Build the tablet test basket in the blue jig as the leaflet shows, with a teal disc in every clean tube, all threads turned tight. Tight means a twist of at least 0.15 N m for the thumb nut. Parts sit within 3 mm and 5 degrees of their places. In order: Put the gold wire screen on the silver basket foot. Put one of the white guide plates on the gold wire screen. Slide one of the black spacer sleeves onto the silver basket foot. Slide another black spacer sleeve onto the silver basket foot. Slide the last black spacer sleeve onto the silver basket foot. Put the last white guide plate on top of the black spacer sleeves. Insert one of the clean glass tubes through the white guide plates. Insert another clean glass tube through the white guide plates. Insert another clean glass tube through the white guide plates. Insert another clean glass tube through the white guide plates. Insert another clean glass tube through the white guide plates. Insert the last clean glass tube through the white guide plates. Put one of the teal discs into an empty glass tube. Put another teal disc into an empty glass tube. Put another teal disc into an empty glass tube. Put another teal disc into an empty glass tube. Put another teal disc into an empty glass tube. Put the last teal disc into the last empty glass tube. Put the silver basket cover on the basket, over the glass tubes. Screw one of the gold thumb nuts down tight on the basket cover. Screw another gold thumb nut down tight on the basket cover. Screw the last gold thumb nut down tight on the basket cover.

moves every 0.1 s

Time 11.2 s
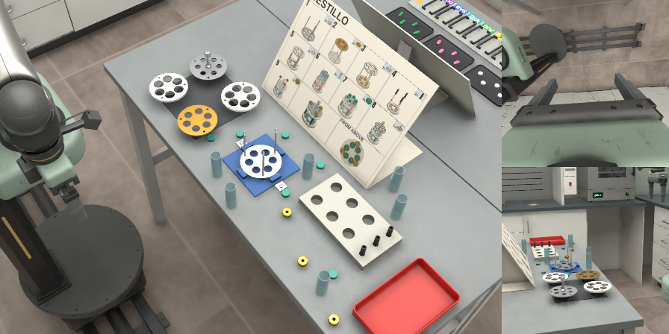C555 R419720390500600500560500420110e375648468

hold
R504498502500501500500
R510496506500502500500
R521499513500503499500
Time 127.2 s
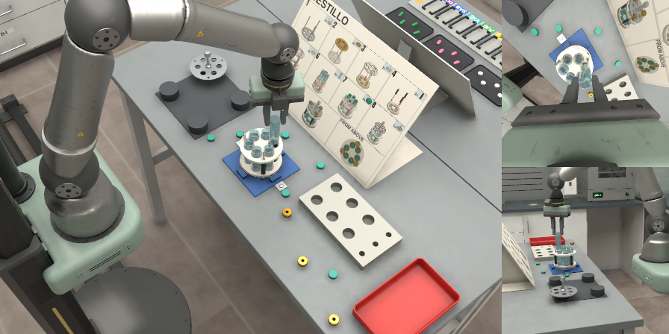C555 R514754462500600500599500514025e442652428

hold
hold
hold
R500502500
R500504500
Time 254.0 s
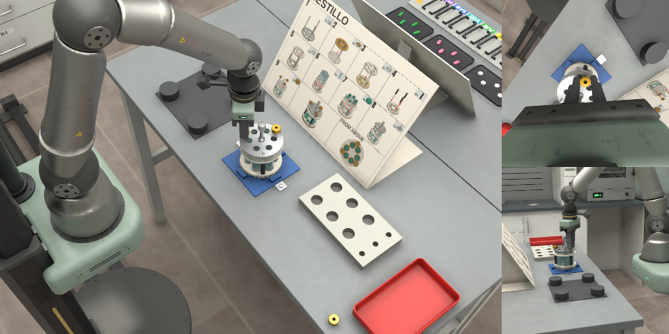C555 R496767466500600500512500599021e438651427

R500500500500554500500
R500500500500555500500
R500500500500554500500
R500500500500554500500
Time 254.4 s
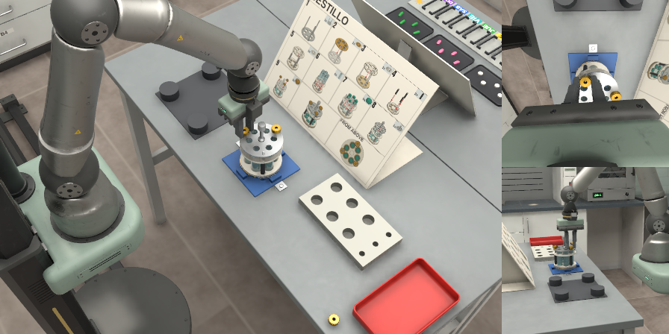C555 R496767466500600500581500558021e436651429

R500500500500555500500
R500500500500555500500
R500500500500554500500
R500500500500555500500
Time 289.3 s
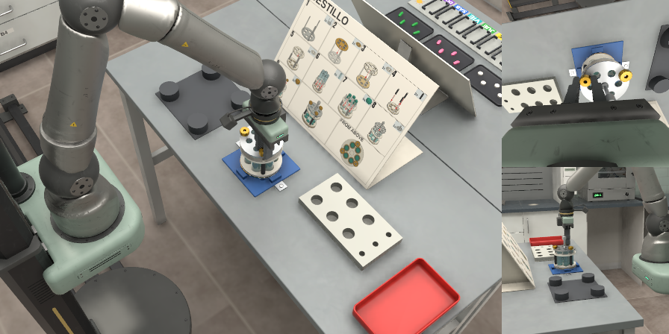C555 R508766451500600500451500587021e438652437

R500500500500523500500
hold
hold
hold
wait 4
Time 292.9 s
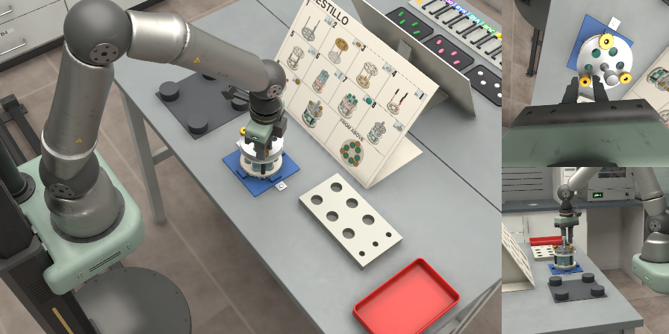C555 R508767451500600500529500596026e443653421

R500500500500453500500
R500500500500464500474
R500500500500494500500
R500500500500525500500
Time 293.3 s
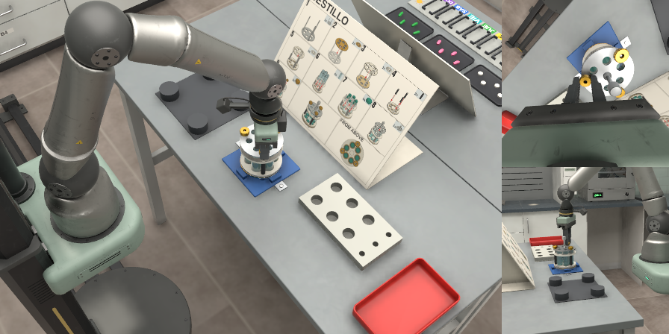C555 R508767451500600500500500600020e443653419

R500500500500543500500
R500500500500552500500
R500500500500555500500
R500500500500555500500
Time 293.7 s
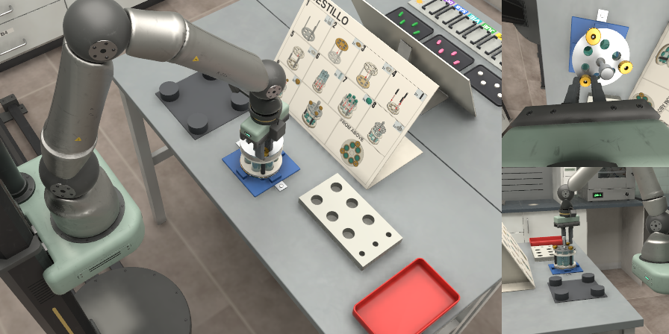C555 R508767451500600500571500570020e442652422

R500500500500555500500
R500500500500555500500
R501500500500555500500
R501500500500556500500
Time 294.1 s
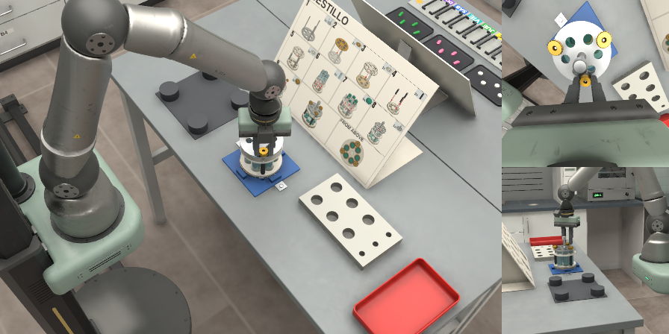C555 R507767451500600500600500494020e441652425

R501500500500555500500
R501500500500555500500
R501500500500556500500e499500502
R501500500499556500500
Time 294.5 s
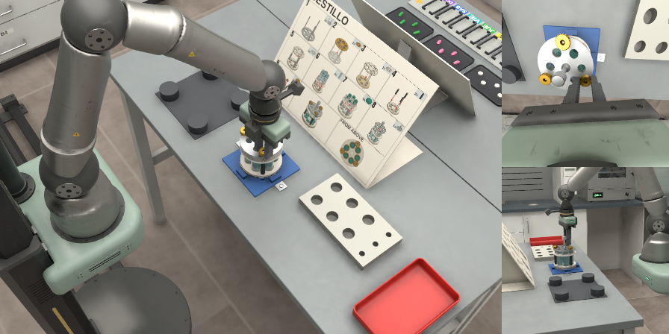C555 R507767451500600500562500422021e440652427

R501500500499556500500
R501500500500556499500
R500500499500555499500
R500500499500555500500
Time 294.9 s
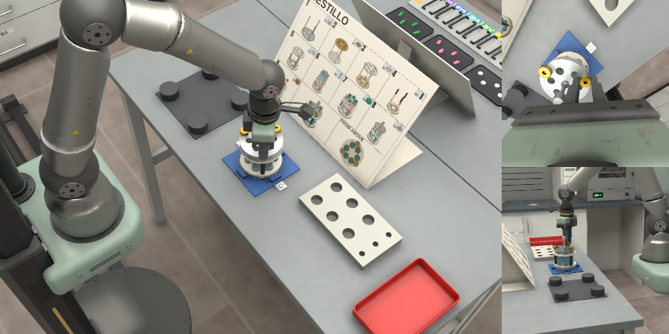C555 R508767451500600500483500401021e440652429

R501500500500556500500
R500500500500555500500
R500500500500555500500
R500500501500556500500
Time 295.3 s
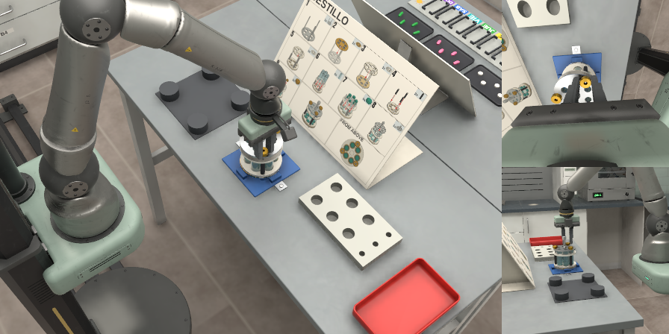C555 R508767450500600500415500447021e439652432

R500500501500556500500
R500500501500555499500
R501500501500556499500
R501500501500556499500
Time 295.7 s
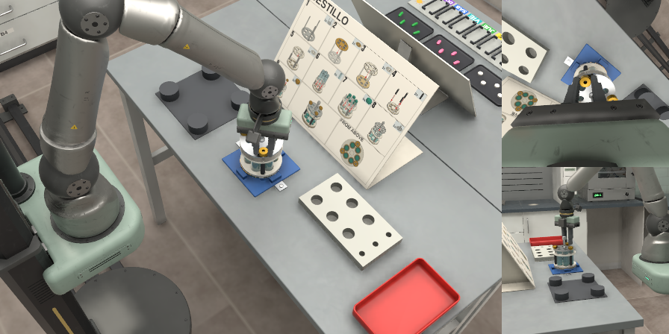C555 R507767451500600499404500528021e438652435

R501500500500555500500
R501500499500555500500
R501500499500549499500
R501500500500539499500
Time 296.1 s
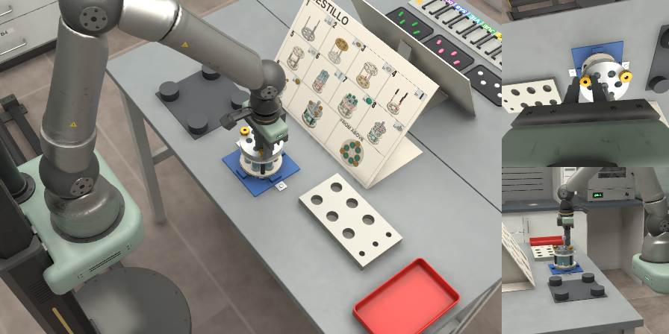C555 R508767451500600500450500587021e437652437

R501500500500523500500
hold
R500500499
hold
R500500499500500500510
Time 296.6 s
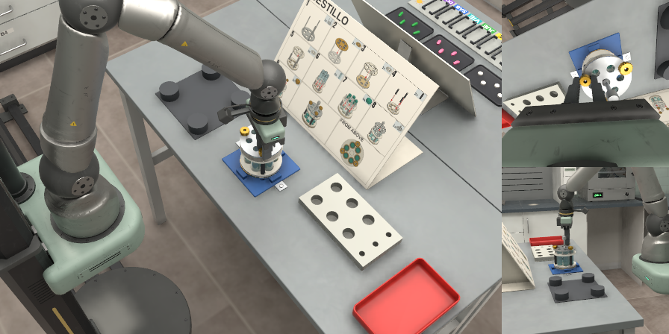C555 R508767451500600500462500593020e437653438

R500500499500500500505
hold
hold
hold
hold
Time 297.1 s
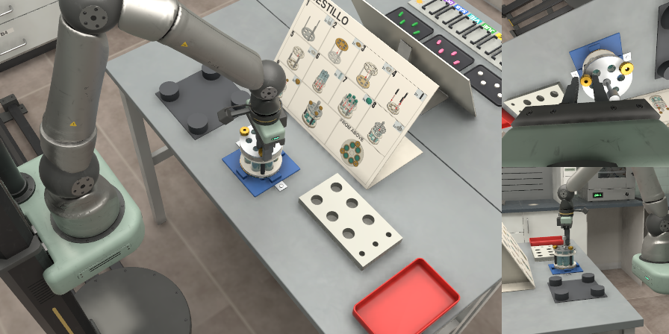C555 R508767450500600500462500593025e437653438

R500491500
R500480500
R499467500
R497458500500497500500
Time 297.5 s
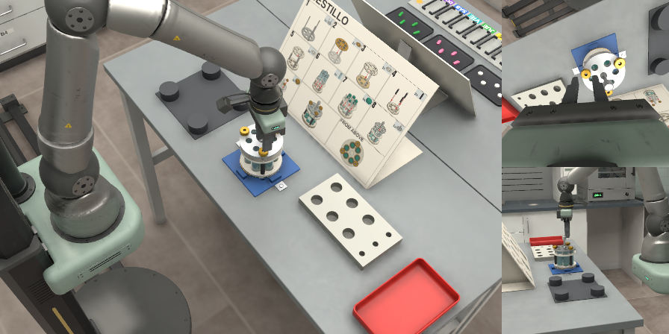C555 R507756450500600500461500592025e433651435

R491461499500491500500
R484471497500486500534
R481484496500483500500
R481494496499482501500
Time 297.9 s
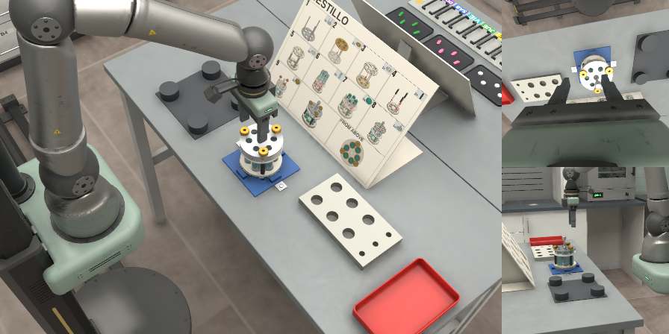C555 R500745449500600500442500582059e422648427

R481500497499482501500
R481502497500482500500
R480501496501481500500
R481499496500482500500
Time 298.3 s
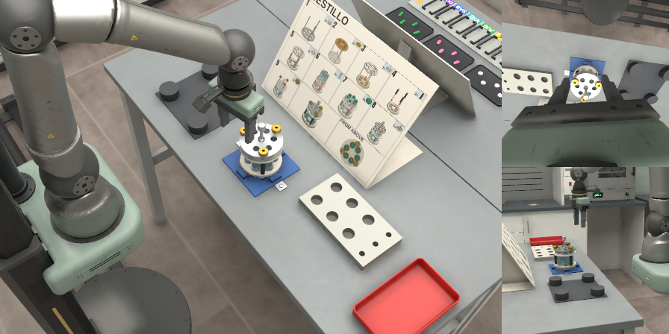C555 R492745447500600500421500562059e416647421

R482495496500483500500
R484490497500485501500
R490485498500491501500
R496484499
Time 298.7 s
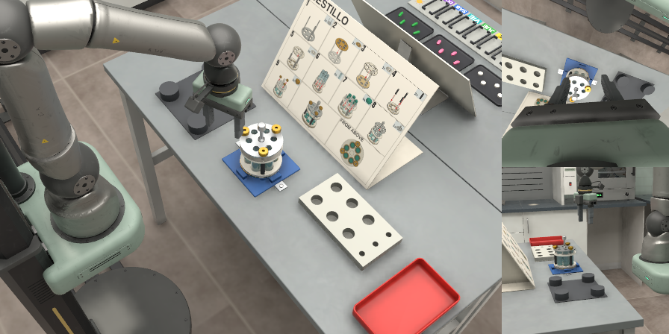C555 R486740446500600500412500547059e409647415

R500490500
R501497501500500500500
R500500500
hold
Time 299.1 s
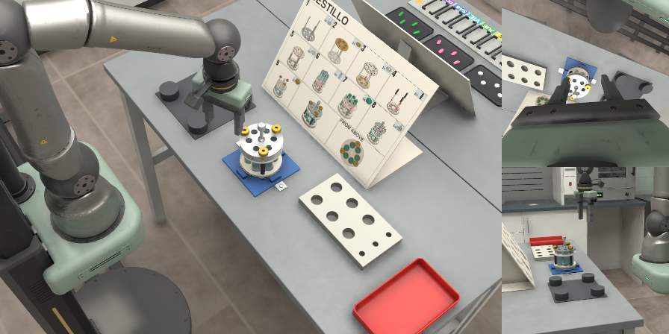C555 R486738446500600500412500547059e408647414

R500500500
hold
hold
hold
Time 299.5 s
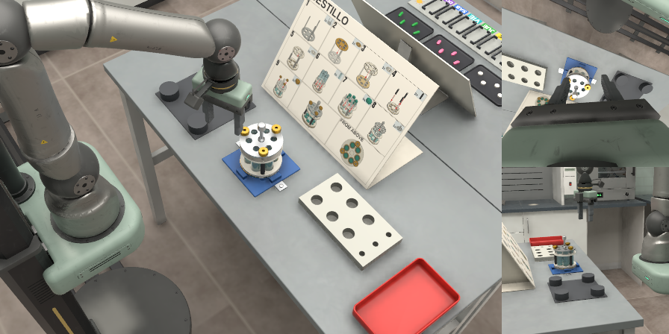C555 R486738446500600500412500547059e408647414

hold
hold
hold
hold
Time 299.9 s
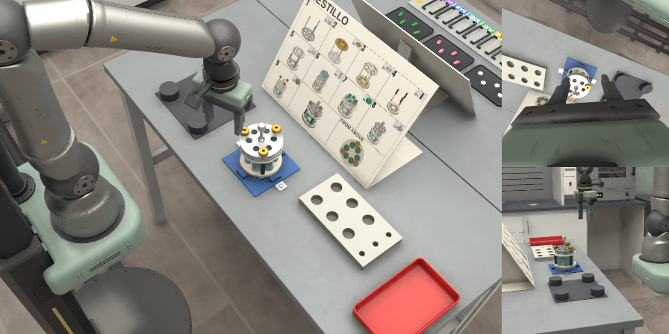C555 R486738446500600500412500547059e408647414

done
